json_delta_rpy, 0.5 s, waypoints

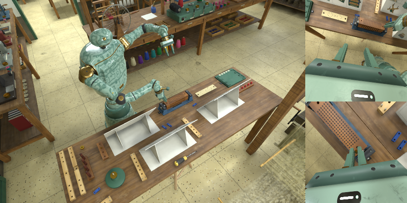R 575 56 126, 36 21 -91, 50 -87 0, 11. L 460 395 362, 50 -28 -82, -50 -86 -1, 50. Base. Camera 1042 -882 1279, -36 56 -74, 87 48 -6

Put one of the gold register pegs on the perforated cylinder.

{"right": {"position": {"x": 11.1, "y": 1.5, "z": -2.5}, "rotation": {"roll": 0.5, "pitch": 0.0, "yaw": -0.4}, "grip": 0.06}, "left": {"position": {"x": 0.0, "y": 0.1, "z": 0.0}}, "base": {"forward": 0.0, "left": -0.1, "turn_left": 0.0}}
